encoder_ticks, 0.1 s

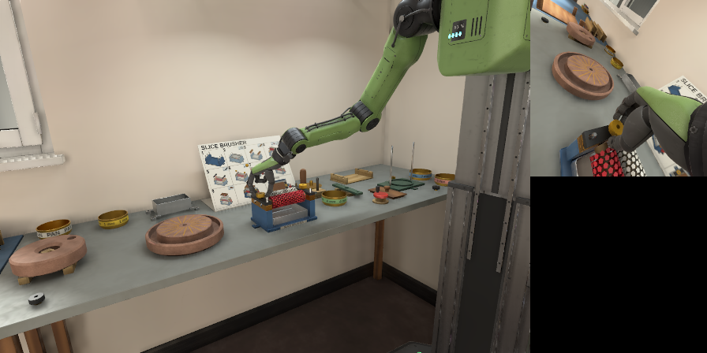R joints -9 38 92 -56 57, 429 -473 123, 4 -12 -99, 73 -67 11, 31, tips 15 24 125, 24 70 125, 6 70 125, -10 40 65. Torso joints 893. Base. Camera 829 452 438, -40 -88 -25, -90 42 -5
1944,2479,3095,1406,2691,31,15,24,125,24,70,125,6,70,125,-10,40,65,893,0,0,2048

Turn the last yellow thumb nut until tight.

1945,2478,3094,1405,2692,21,15,30,125,24,65,125,6,66,126,-10,40,66,893,0,0,2048
